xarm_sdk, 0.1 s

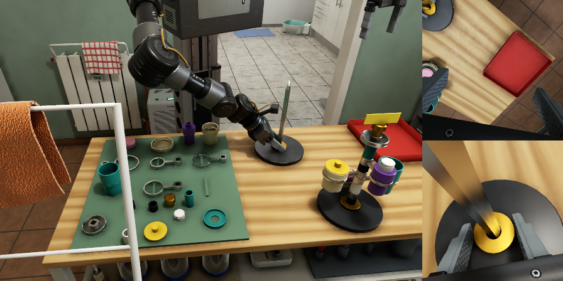R 496 10 34, 30 65 -69, 91 -42 0, 51. L 562 264 393, 0 0 -100, 0 100 0, 110. Base. Camera 1121 -602 647, -71 39 -58, 48 87 0
right.set_servo_cartesian([496.0, 10.3, 33.7, -180.0, -46.1, 65.3])
right.set_gripper_position(393)
left.set_servo_cartesian([562.1, 264.1, 393.3, -180.0, 0.0, -180.0])
left.set_gripper_position(850)
base.move(0.0, 0.0, 0.0)

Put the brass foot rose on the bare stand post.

right.set_servo_cartesian([495.7, 9.5, 32.5, -180.0, -46.1, 65.3])
right.set_gripper_position(485)
left.set_servo_cartesian([562.5, 264.2, 392.9, -180.0, -0.1, -179.9])
